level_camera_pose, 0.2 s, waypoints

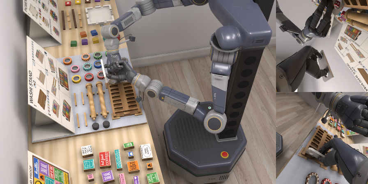R -117 1409 1274, 1 100 -1, 18 -1 -98, 3, tips 15 37 124, 24 54 126, 6 55 125, -10 42 56, -22 42 51. L -168 1248 1174, -93 -32 -19, 20 -1 -98, 23, tips 15 -20 124, 16 -71 125, 6 -45 62, -10 -42 56, -22 -42 51. Base. Camera 1476, -1 77 64, 100 2 0
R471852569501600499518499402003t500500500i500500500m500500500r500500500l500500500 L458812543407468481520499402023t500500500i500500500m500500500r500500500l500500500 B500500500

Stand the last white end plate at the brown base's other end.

R471852569501600499518499402000t502519493i497489496m499491496 L459810545410462481520499402008t501480495i502520494
